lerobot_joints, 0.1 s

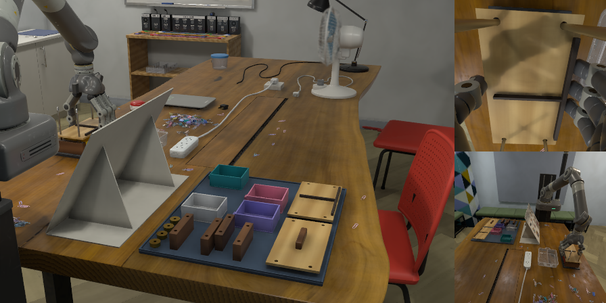R joints -28 54 -17 81 3 57 81, 677 181 77, 0 -1 -100, -2 -100 1, 105, tips 0 -69 175, 30 59 178, 0 59 178, -30 59 178. Torso joints 752. Base. Camera -765 -787 609, 89 30 -35, 32 -95 0
{"j1.pos": -27.8, "j2.pos": 53.6, "j3.pos": -17.4, "j4.pos": 80.9, "j5.pos": 3.1, "j6.pos": 56.7, "j7.pos": 80.9, "grip.pos": 69, "thumb_x.pos": 0.0, "thumb_y.pos": -68.6, "thumb_z.pos": 175.3, "index_x.pos": 30.3, "index_y.pos": 59.3, "index_z.pos": 178.0, "middle_x.pos": 0.0, "middle_y.pos": 59.3, "middle_z.pos": 177.9, "ring_x.pos": -30.3, "ring_y.pos": 59.2, "ring_z.pos": 178.0, "t1.pos": 751.8, "forward.pos": 0.0, "left.pos": 0.0, "turn_left.pos": 0.0}

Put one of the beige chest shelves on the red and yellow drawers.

{"j1.pos": -27.5, "j2.pos": 54.5, "j3.pos": -17.2, "j4.pos": 80.9, "j5.pos": 3.8, "j6.pos": 55.3, "j7.pos": 81.1, "grip.pos": 59, "thumb_x.pos": 0.0, "thumb_y.pos": -49.6, "thumb_z.pos": 176.3, "index_x.pos": 30.3, "index_y.pos": 48.8, "index_z.pos": 178.0, "middle_x.pos": 0.0, "middle_y.pos": 48.8, "middle_z.pos": 177.9, "ring_x.pos": -30.3, "ring_y.pos": 48.6, "ring_z.pos": 177.9, "t1.pos": 751.8, "forward.pos": 0.0, "left.pos": 0.0, "turn_left.pos": 0.0}
